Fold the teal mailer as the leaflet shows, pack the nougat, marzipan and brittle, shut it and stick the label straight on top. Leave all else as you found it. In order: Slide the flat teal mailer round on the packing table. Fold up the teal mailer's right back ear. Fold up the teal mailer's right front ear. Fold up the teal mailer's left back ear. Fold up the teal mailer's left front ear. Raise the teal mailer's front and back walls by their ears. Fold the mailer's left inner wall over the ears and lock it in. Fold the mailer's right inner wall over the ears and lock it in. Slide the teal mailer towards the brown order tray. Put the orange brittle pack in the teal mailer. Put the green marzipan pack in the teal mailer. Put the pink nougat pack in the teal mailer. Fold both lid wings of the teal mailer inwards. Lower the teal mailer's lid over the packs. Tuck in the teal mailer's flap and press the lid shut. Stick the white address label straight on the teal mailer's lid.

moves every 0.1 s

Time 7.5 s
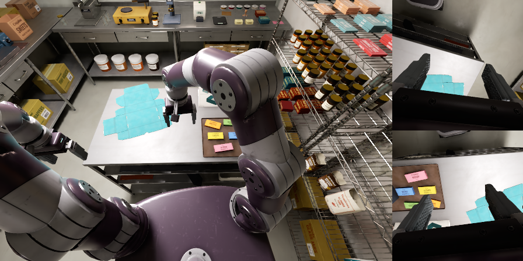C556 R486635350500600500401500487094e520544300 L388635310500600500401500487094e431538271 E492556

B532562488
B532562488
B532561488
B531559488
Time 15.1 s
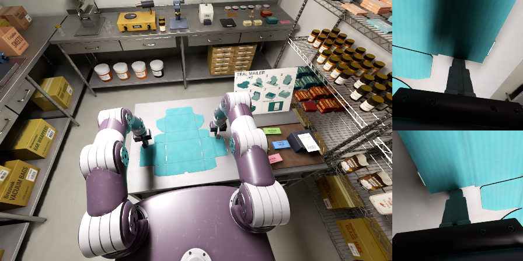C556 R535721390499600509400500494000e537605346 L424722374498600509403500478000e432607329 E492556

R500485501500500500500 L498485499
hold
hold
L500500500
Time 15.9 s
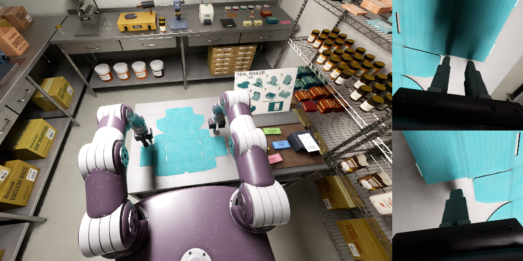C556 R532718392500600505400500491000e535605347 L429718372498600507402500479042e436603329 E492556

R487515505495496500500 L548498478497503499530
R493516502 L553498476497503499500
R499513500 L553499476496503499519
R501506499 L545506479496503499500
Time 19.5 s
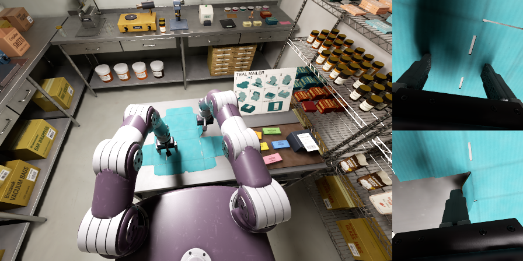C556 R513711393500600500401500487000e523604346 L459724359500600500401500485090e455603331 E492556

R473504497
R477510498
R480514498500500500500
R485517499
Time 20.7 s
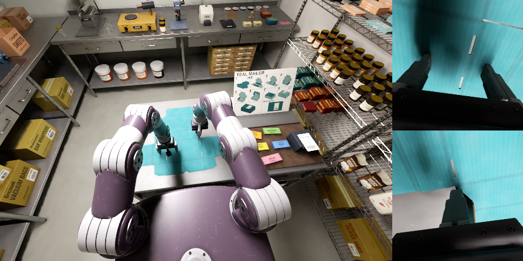C556 R509714385500600501401500487000e520601345 L459724359500600500401500485090e455603331 E492556

R539502455
R534504451
R531506448
R530507447
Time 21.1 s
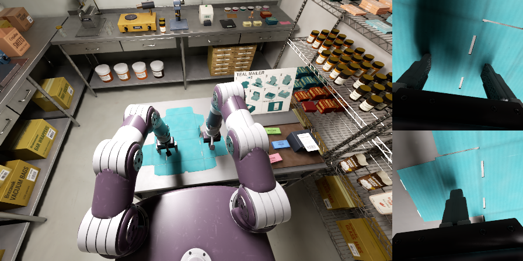C556 R524715364500600501401500487000e527592344 L459724359500600500401500485090e455603331 E492556

R528507450
R522512460
R516518471
R509517485
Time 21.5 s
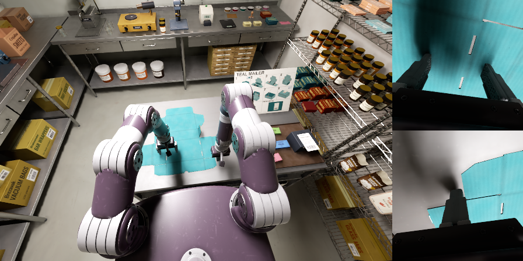C556 R534721345500600501401500487000e533594344 L459724360500600500401500485090e455603331 E492556

R502513496
hold
R499502502
hold
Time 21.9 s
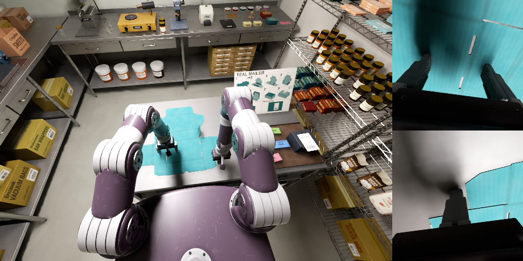C556 R535724344500600500401500487000e534597345 L459724360500600500401500485090e455603331 E492556

hold
R497502501
R493502500
R492502500
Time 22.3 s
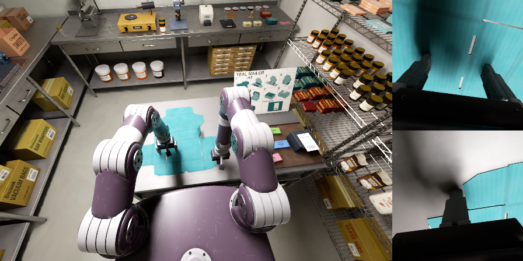C556 R533724343500600500401500487000e532597345 L459724360500600500401500485090e455603331 E492556

R493501501
R495499501
R497496501
R496490501
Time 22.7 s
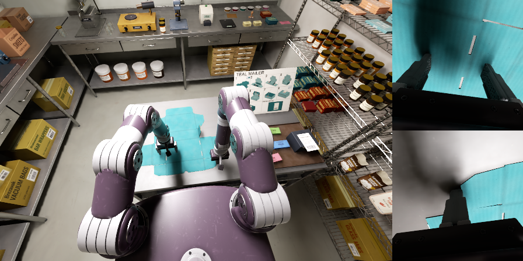C556 R532723343501600500401501487000e531596344 L458724359500600500401500485090e454603331 E492556

R494485501
R491480501
R490479501
R499488502
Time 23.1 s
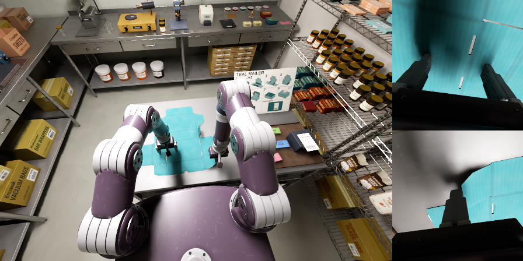C556 R530714343501600500401501487000e529588342 L459724360500600500401500485090e455603331 E492556

R510502504
R512519504
R507529502
R500519501
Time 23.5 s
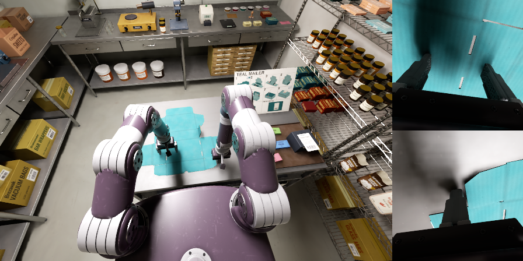C556 R534723343500600500401500487000e533595344 L459724359500600500401500485090e455603331 E492556

R494503500
R490487500
R487478499
R482477499
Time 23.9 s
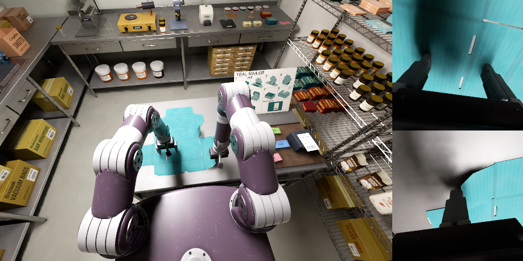C556 R530716343500600500401500487000e530591343 L458724360500600500401500485090e455603331 E492556

R476481498
R470488497
R467496497
R470501498
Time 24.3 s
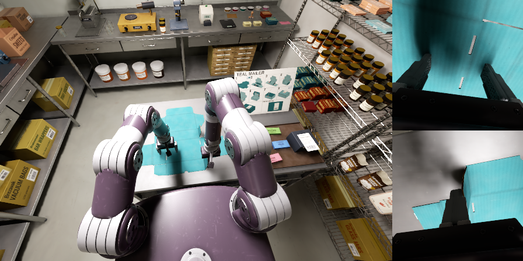C556 R518711341500600500401500487000e520585338 L459724360500600500401500485090e455603331 E492556

R475504498
R478510498
R480514499
R484516499
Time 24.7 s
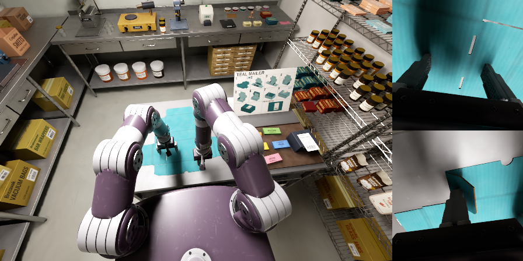C556 R508716340500600500401500487000e510588336 L459724360500600500401500485090e455603331 E492556

R488516500
R493515500
R497511501
R503494503
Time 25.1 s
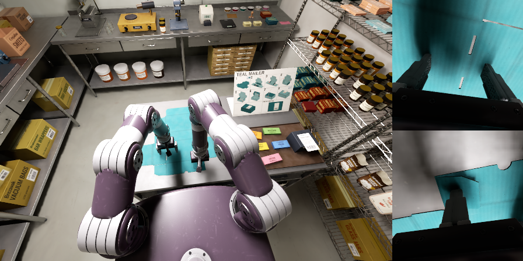C556 R506721340500600500401500487000e507594336 L459724359500600500401500485090e455603331 E492556

R507478508500497500500
R508479521500483500500
R507488533499468500513
R503495537499460500500
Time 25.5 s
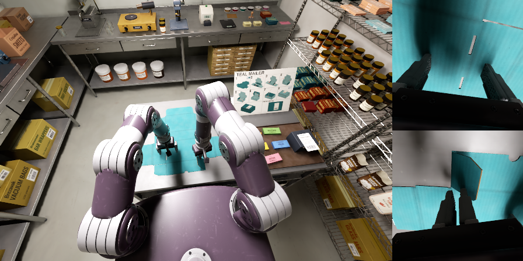C556 R509713350500600500410500456013e513587337 L459724360500600500401500485090e455603331 E492556

R497500535500457500540 L499510499500500500480
R491504529500456500500 L498498500
R486506523500457500540 L494485503500500500460
R483506518501457500538 L477480516500500500460
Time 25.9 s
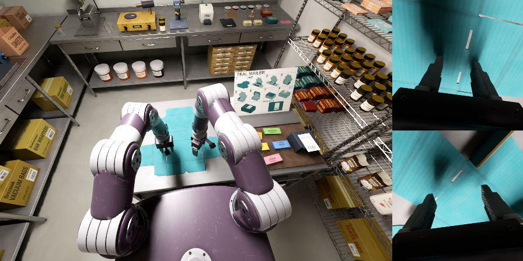C556 R506714360500600499450499414081e513591338 L458721359500600500401500485050e454600329 E492556

R481507512501457500500 L459485527500500500460
R471512505501461500500 L450494533500500500470
R463517500501467501500 L450501535
R475516498500480501500 L459510530500500501500
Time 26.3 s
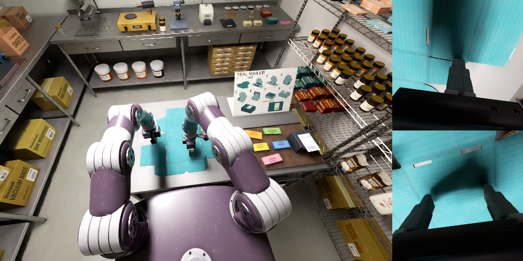C556 R492721363500600500511500401090e507599337 L437719375501600500401501486000e442605331 E492556

R492511498 L471516522
R500508498 L486517511
R502507498 L497514502
R502509498 L501507499
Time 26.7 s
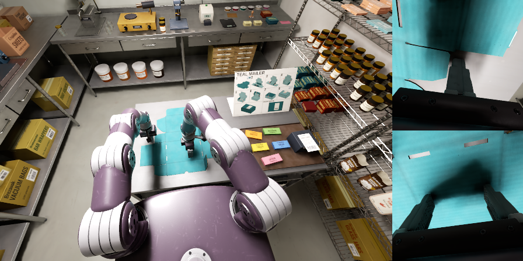C556 R491723364500600500513500401089e505603337 L431725381500600500401500486000e437617333 E492556

R502512498
hold
hold
R502512498 L504503501
L508503503
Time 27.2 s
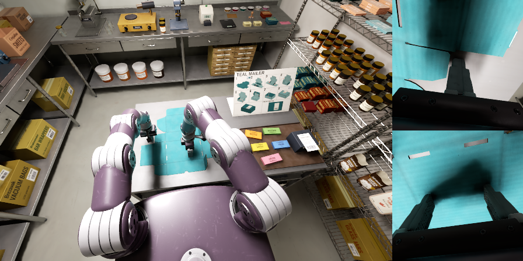C556 R491723365500600500513500401089e505604338 L431725381500600500401500485000e437618333 E492556

L509502503
L509502502
L506499502
L505496501
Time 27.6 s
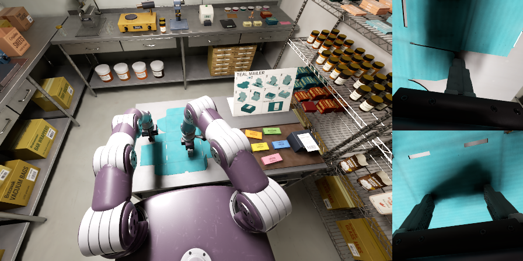C556 R491723365500600500513500401089e505603338 L433724382499600500401499486000e439618334 E492556

L506490501
L508484502
L511479502
L512478502
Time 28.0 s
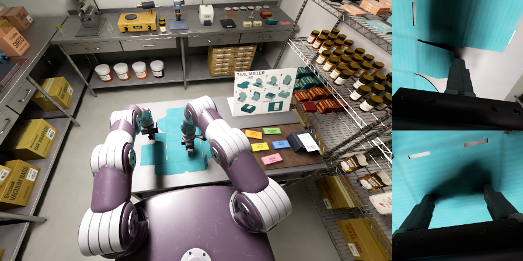C556 R492723365500600500513500401089e505603338 L434718382499600500401499486000e440612334 E492556

R502512498500500500500 L503488500
L491502499
L488519499
L493529499
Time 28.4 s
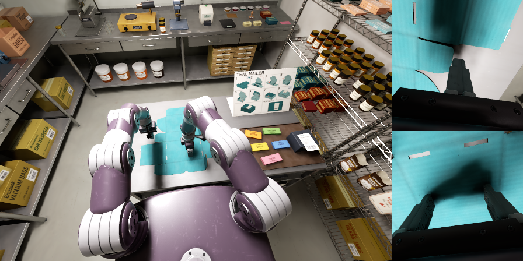C556 R491723365500600500513500401089e505603338 L432719382500600500401500486000e438613333 E492556

L501519500
L507502501
L511487503
L513478503
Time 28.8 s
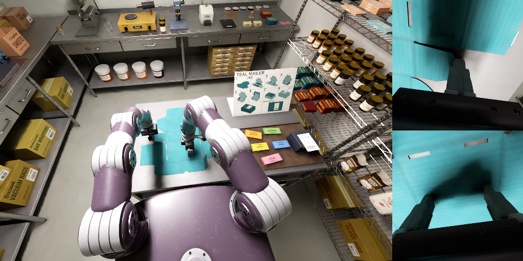C556 R491723365500600500513500401089e505603338 L434721382500600500401500486000e439615334 E492556

L519477503
L525480504
L531487505
L534496505
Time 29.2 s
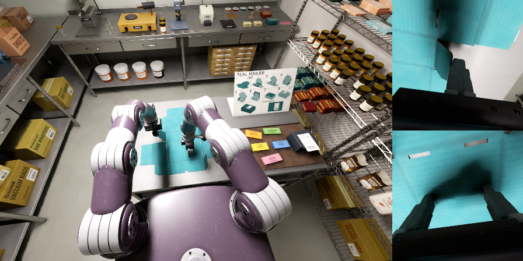C556 R491723365500600500513500401089e505604338 L443712383500600500401500486000e445607334 E492556

L531501505
L526504504
L523510504
L521514503
